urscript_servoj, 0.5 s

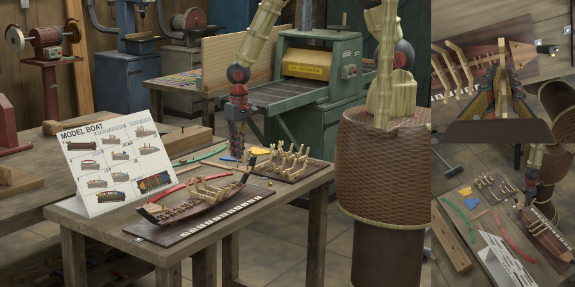R joints -35 22 34 99 -2 25 48, 449 292 156, 0 -1 -100, -20 -98 1, 7. Torso joints 413. Camera -837 1945 828, 62 -73 -29, -77 -64 0
servoj([-0.6145, 0.3826, 0.5977, 1.7203, -0.0297, 0.4417, 0.8454])
rq_move(241)
set_torso([0.413])

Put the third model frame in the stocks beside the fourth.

servoj([-0.6975, 0.5898, 0.5970, 1.5359, -0.0042, 0.4141, 0.6939])
rq_move(255)
